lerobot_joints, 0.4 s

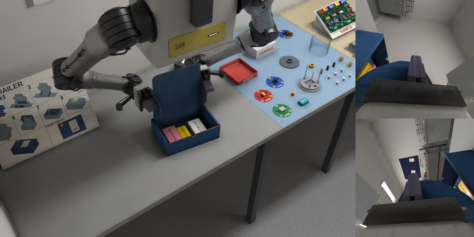R joints -42 25 -73 85 -130 -95 33, -68 -105 997, 100 4 3, 3 -1 -100, 0. L joints -22 36 -100 91 -118 -102 27, -50 144 997, 98 -21 4, -4 1 100, 0. Torso joints 599. Base. Camera 1056 -610 2151, -62 34 -70, 50 87 -2
{"right_j1.pos": -41.7, "right_j2.pos": 25.1, "right_j3.pos": -73.3, "right_j4.pos": 85.4, "right_j5.pos": -129.7, "right_j6.pos": -95.1, "right_j7.pos": 32.8, "right_grip.pos": 0, "left_j1.pos": -22.2, "left_j2.pos": 35.6, "left_j3.pos": -100.1, "left_j4.pos": 91.1, "left_j5.pos": -117.8, "left_j6.pos": -101.9, "left_j7.pos": 26.9, "left_grip.pos": 0, "t1.pos": 599.4, "forward.pos": 0.0, "left.pos": 0.0, "turn_left.pos": 0.0}

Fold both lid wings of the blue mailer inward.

{"right_j1.pos": -41.9, "right_j2.pos": 24.7, "right_j3.pos": -72.9, "right_j4.pos": 85.7, "right_j5.pos": -128.8, "right_j6.pos": -95.3, "right_j7.pos": 32.8, "right_grip.pos": 0, "left_j1.pos": -22.5, "left_j2.pos": 35.1, "left_j3.pos": -99.3, "left_j4.pos": 91.3, "left_j5.pos": -116.8, "left_j6.pos": -102.6, "left_j7.pos": 26.8, "left_grip.pos": 0, "t1.pos": 599.4, "forward.pos": 0.0, "left.pos": 0.1, "turn_left.pos": 0.0}
